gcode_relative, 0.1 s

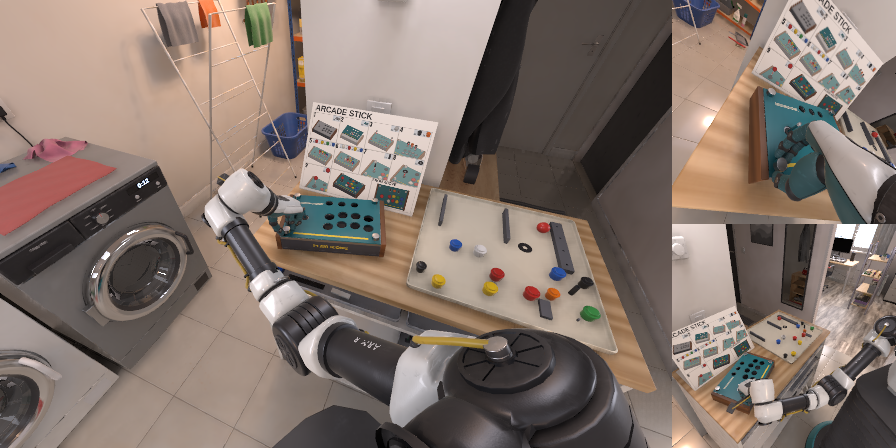R 583 -286 77, -1 0 -100, 26 -96 0, 18, tips 14 31 124, 25 63 126, 6 64 126, -9 42 56, -22 41 51. Base. Head -38 42. Camera 72 -54 611, 57 -46 -69, -61 -79 2

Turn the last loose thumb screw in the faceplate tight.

G91 G1 X-0.2 Y-0.5 Z-0.3 A0.2 B-0.1 C10.6 S28.3
M100 (index) -0.5 2.1 0.1
M100 (middle) 0.5 2.4 -0.4
M100 (ring) -0.5 -0.5 3.0
M100 (little) 0.4 -0.9 2.5
